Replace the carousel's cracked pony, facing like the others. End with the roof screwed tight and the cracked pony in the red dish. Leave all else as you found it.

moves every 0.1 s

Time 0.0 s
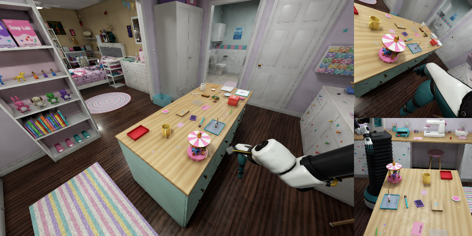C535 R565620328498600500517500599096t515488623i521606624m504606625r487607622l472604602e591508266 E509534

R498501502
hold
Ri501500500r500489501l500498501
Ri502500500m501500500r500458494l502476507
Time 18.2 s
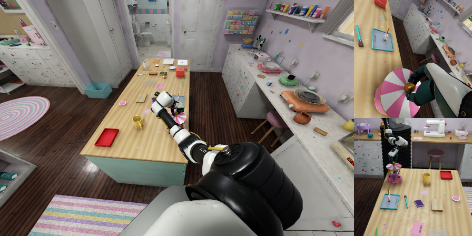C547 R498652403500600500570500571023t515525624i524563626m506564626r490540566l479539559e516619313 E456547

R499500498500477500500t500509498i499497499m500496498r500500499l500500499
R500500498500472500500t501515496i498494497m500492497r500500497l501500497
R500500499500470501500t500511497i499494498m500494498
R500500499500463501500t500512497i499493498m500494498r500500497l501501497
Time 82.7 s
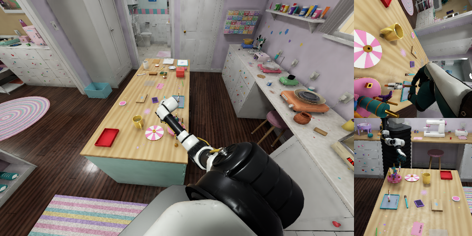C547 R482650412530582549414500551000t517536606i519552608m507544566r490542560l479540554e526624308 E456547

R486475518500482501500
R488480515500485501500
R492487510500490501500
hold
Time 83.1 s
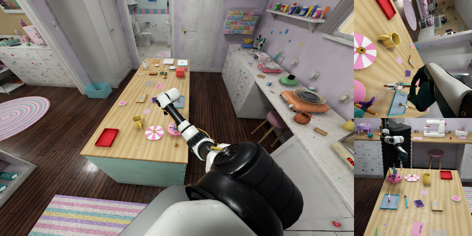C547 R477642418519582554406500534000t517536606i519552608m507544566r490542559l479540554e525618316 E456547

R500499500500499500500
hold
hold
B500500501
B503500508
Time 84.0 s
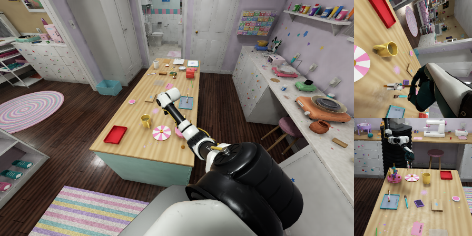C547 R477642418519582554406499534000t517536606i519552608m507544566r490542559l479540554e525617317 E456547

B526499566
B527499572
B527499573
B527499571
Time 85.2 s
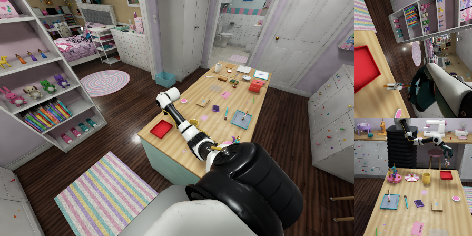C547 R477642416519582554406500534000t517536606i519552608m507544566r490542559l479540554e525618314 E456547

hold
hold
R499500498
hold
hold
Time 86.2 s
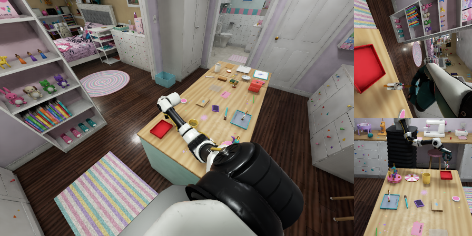C547 R477650416519582554406500534000t517536606i519552608m507544566r490542559l479540554e526620311 E456547

R502539496
R501536497t501503500i501496497
R501532497
R501527498
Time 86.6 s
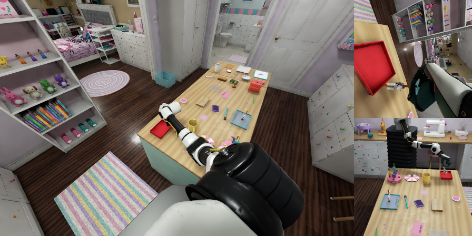C547 R479667415519582554406500533000t518536607i520552608m507544566r490542559l479540554e524621309 E456547

R500522498
R499518498
R498512495500500500500
R497508492499500500500
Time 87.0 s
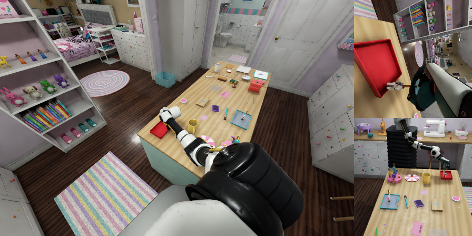C547 R478675414519582554406500533000t518536607i520552608m507544566r490542559l479540554e522622308 E456547

R495504487497500501500
R493503483496500501500
R491506479495500501500
R490508476494500502500
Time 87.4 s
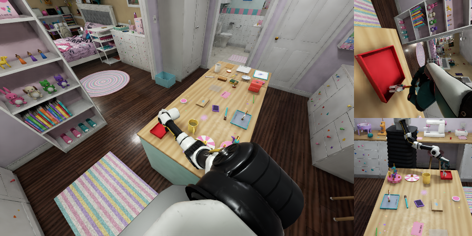C547 R475677409517585550406500533000t518536607i520552607m507544566r490542559l479540554e522624306 E456547

R490511476493500502500
R490514476493500502500
R490518477493500502500
R491519479493500503500t501504498i500497498
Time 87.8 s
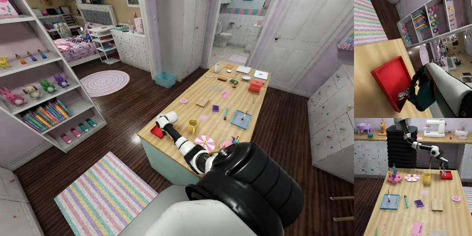C547 R471682400515590542406500533000t518536607i520551607m507544566r490542559l479540554e521626302 E456547

R491520483493500503500
R491518487494500502500t500503498i500499500
R490516492496500501500
R490512496497500501500
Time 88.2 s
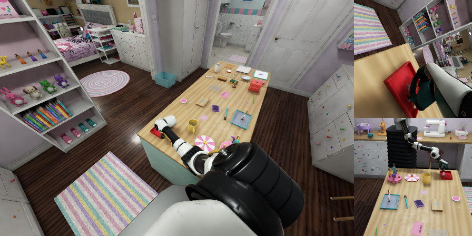C547 R468689394512593534406500533000t518538606i520550606m507544566r490542559l479540554e518626301 E456547

R489509501
R488506505
R487505507
R487506507
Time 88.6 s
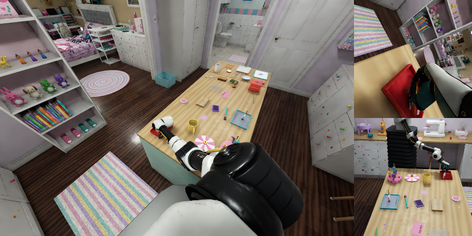C547 R463693396512594532406500533000t518538606i520550606m507544566r490542559l479540554e511622305 E456547

R489508506
R490508504
R495505501
hold
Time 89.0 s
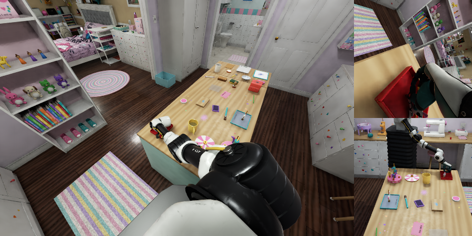C547 R458697399512594532406500533000t518538606i520550606m507544566r490542559l479540554e503616310 E456547

hold
hold
Rt500502500i499499500
Rm500500501r500500501
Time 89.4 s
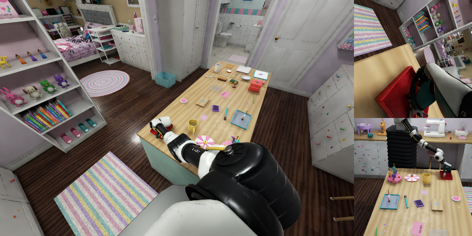C547 R458697399512594532406500533000t518538606i520550607m507544566r490542559l479540554e503616310 E456547

R501498496i500499500l500500501
hold
R501498496
hold
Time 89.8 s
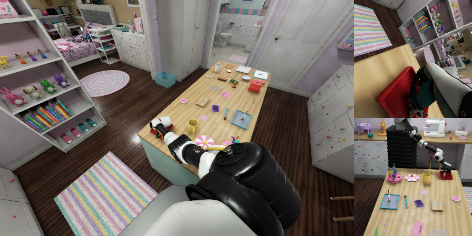C547 R459697399512594533406500533000t517538606i520550607m507544567r490542560l478540554e504617310 E456547

Rm500499501
hold
Rr500499501
Rt500498499i499505500m500500502r500500502l500500502
Rt500492501i498513501m499501504r500498503l501499504
Rt500489501i498515500r500498504
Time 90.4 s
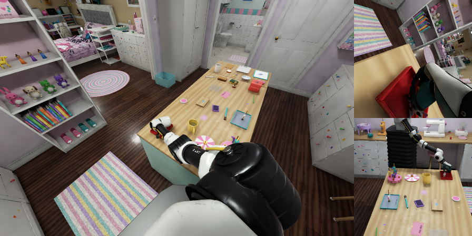C547 R459697399512594533406500533000t517536606i519556607m507544570r490541562l478540557e504617309 E456547

Ri499511500m500500502l500499503
Rm500500502
Rt500499499r500501501l500500501
Rm500500502
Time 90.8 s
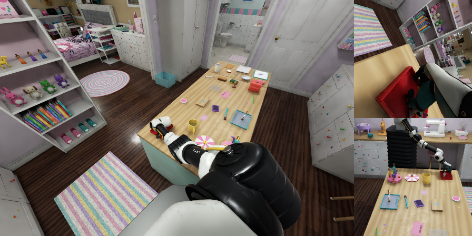C547 R459697399512594533406500533013t517528607i518567607m506544573r491540565l479539559e504617309 E456547

R501499496r500501501
R503497492
R505493490
R504485492
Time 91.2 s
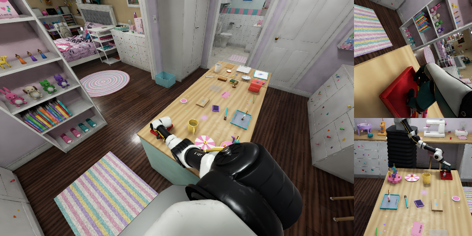C547 R460695397512594532406500533013t517528606i518567607m506544574r491540566l479539560e507620306 E456547

R502483495
R501489497
hold
R500499498
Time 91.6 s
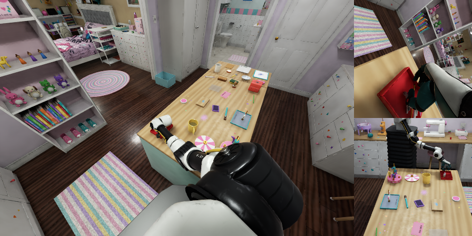C547 R460691396512594533406500533013t517528606i518567607m506544574r491540566l479539560e510622304 E456547

hold
hold
hold
R498502501
R496504505
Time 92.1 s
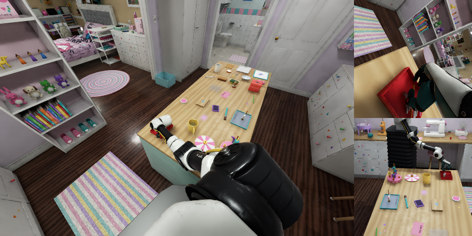C547 R460691396512594532406500533013t517528606i518567607m506544574r491540566l479539560e509622305 E456547

R495503507
R496501506
R496499505
R496497504
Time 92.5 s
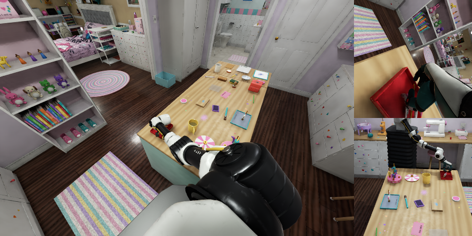C547 R458692400512594532406500533013t517528606i518567607m506544574r491540566l479539560e505618309 E456547

R498492502
R499486501
R501477498
R502473495
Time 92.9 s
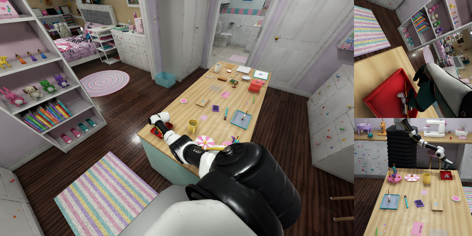C547 R457687401512594532406500533013t517528606i518567607m506544574r491540566l479539560e506618309 E456547

R502479495
hold
hold
hold
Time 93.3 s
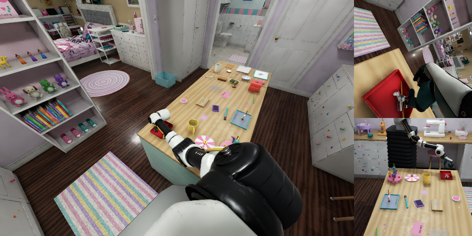C547 R458682400512594533406500533013t517528606i518567607m506544574r491540566l479539560e508620307 E456547

hold
hold
hold
R500501498
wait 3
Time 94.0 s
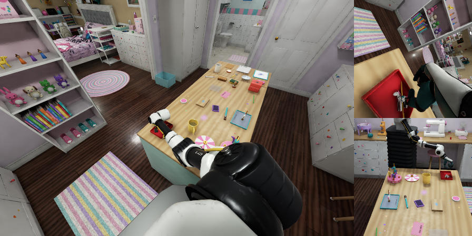C547 R458682400512594533406500533013t517528606i518567607m506544574r491540566l479539560e508620307 E456547

R514495503501506500500t500502500i500499500
R528490508501513500500t500503499i500497499m500500497r500500497l500500498
R539487512501517499500t500501500i500499500m500499500r499500500l500499500
R541486512502519499500t500502499i500498499m500500498r499500498l500500498
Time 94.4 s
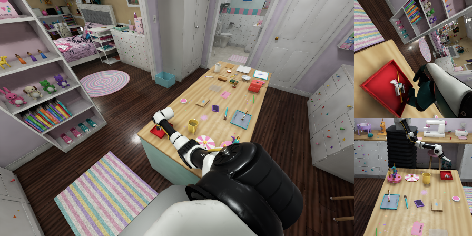C547 R469678404518593531413500550009t518530606i518565607m506543573r490540565l479539559e514622307 E456547

R543485513502520499500t500499500i500500501m500500501r500500501l500500501
R543485513502520499500t500502500i500498500m500500499r500500499l501501499
R543485513502520498500t500499501i500501501m500500502r500500502l501500501
R543486513502520498500i500500501
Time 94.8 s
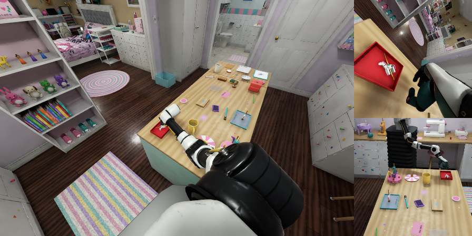C547 R487672410527592527431500572009t517530606i518565608m506543573r490540565l479539559e523623307 E456547

R542485513501519498500
R543485513501520498500
R543485513501520498500i500500499
R543486513501520497500
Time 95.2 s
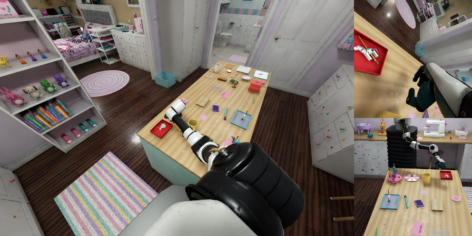C547 R505666416536591519454500589010t517529606i518565608m506543574r490540566l479539559e529620310 E456547

R543485514501520497500
R542485514501520498500
R542485513501519498500
R541485512501519498500
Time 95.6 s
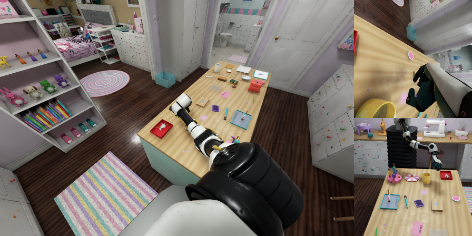C547 R523660422542590509480500598010t517529606i518565607m506544574r490540566l479539559e532616316 E456547

R536487511501516498500
R528490508500513498500
R516494503
hold
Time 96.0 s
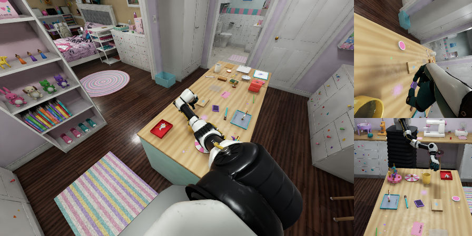C547 R533657425545589502495500600010t517529606i518565607m506544574r490540566l479539559e532611321 E456547

hold
hold
B498500500
B493499501
B486497502
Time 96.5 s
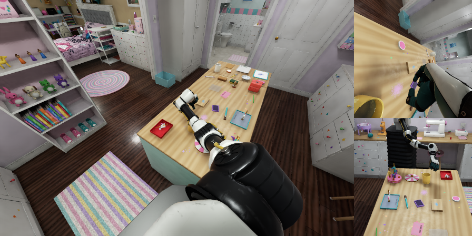C547 R533657425545589502495500600010t517529606i518565607m506544574r490540566l479539559e533611320 E456547

B478495503
B471494504
B464492505
B457491506
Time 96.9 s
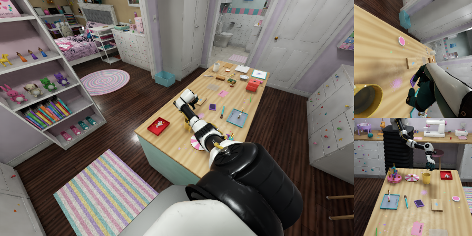C547 R533657425545589502495500600010t517529606i518565607m506544574r490540566l479539559e533611320 E456547

B452490506
B448489507
B445488508
B442487508
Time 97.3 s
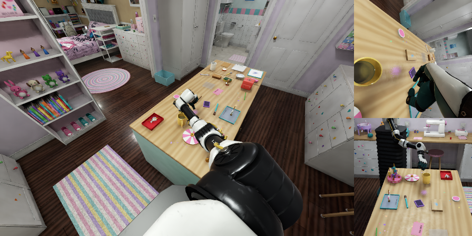C547 R533657425545589502495500600010t517529606i518565607m506544574r490540566l479539559e533611321 E456547

B438486508
B437486508
B437486508
B438487508
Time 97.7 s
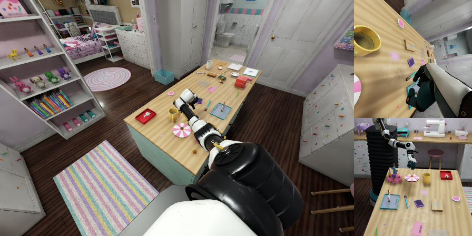C547 R531656426545589503495500600010t517529606i518565607m506544574r490540566l479539559e529611323 E456547

B439487508
B443487508
B447487508
B451488507
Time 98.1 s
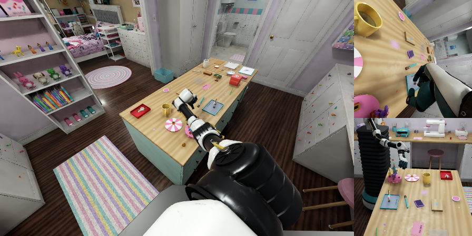C547 R530657426545589502495500600010t517529606i518565607m506544574r490540566l479539559e527610322 E456547

B455489505
B461491504
B468493504
B475494504
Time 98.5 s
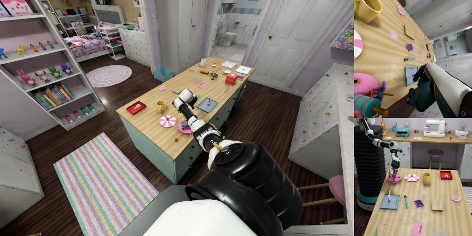C547 R530656426545589502495500600010t517529606i518565607m506544574r490540566l479539559e528610322 E456547

B481496503
B489498502
B496498500
B500496500
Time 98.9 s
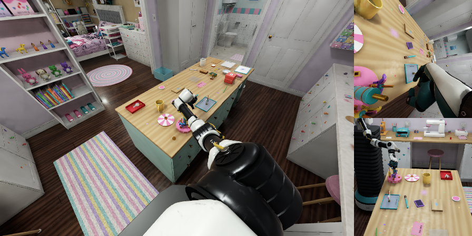C547 R530656426545589502495500600010t517529606i518565607m506544574r490540566l479539559e527610323 E456547

B500491501
B500485502
B500478503
B499473504
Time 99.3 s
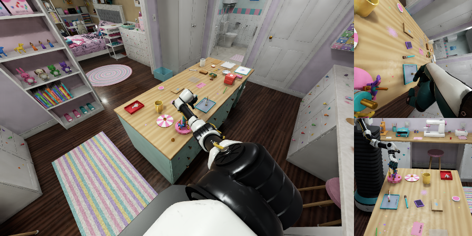C547 R531657426545589502495500600010t517529606i518565607m506544574r490540566l479539559e529610322 E456547

B499468504
B499465505
B499461505
B499458505
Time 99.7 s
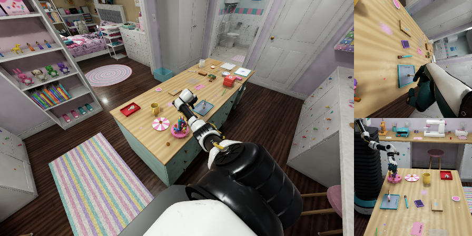C547 R531657426545589502495500600010t517529606i518565607m506544574r490540566l479539559e528610322 E456547

B499455506
B499454506
B499453506
B499452506
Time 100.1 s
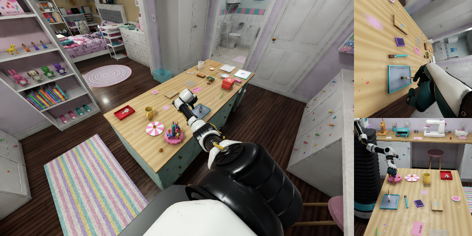C547 R530657425545589502495500600010t517529606i518565607m506544574r490540566l479539559e528610322 E456547

B499454506
B499456506
B499458506
B499461505
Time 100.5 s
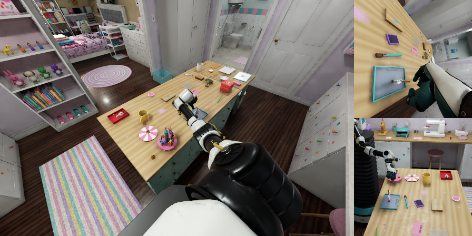C547 R530657425545589502495500600010t517529606i518565607m506544574r490540566l479539559e528611321 E456547

B499465504
B499469504
B500474504
B500480503
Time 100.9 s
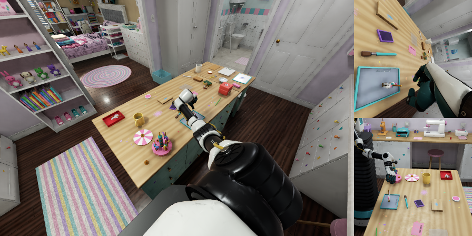C547 R530657425545589502495500600010t517529606i518565607m506544574r490540566l479539559e528611321 E456547

B500485502
B500491501
hold
hold
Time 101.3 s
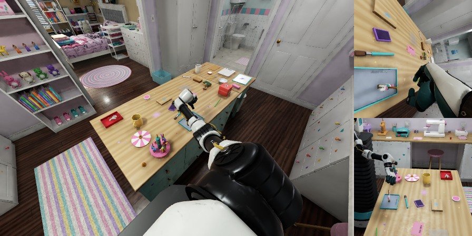C547 R530657425545589502495500600010t517529606i518565607m506544574r490540566l479539559e528611321 E456547

hold
hold
hold
R502509499
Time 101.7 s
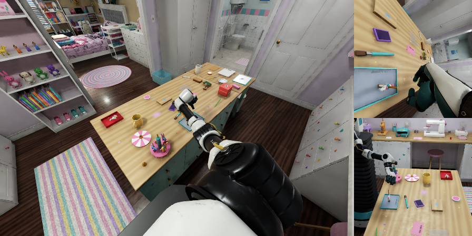C547 R530657425545589502495500600010t517529606i518565607m506544574r490540566l479539559e528610322 E456547

R503518497
R504523495
R503522496
R501522497
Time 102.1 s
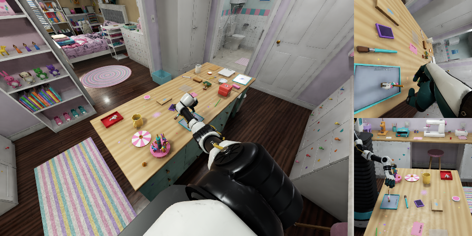C547 R532665424545589502495500600010t517529606i518565607m506544574r490540566l479539559e528612320 E456547

R500521498
R499517498500500499500
R498514498
R498511498
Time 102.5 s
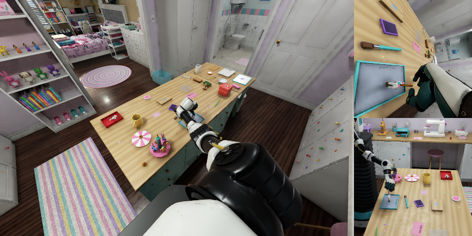C547 R533673424545589502495501600010t517529606i518565607m506544574r490540566l479539559e524611321 E456547

R499508498
R499504498
hold
hold
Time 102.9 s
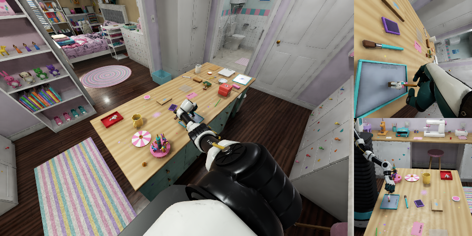C547 R533676424545589502495500600010t517529606i518565607m506544574r490540566l479539559e523611321 E456547

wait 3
R498498500
hold
hold
R499499498
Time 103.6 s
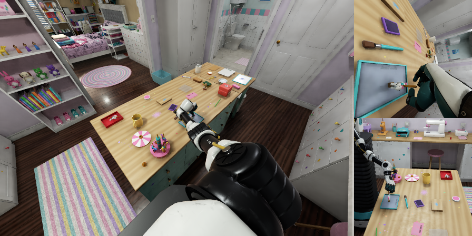C547 R532676424545589502495500600010t517529606i518565607m506544574r490540566l479539559e522610322 E456547

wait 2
Rt500501500i500499500
R498498497t500503499i500498499m500500497r500500498l500500498
Rt500505500i500495500m499500500r500500501l500500501
R499498497m500500501r500500501l500500501
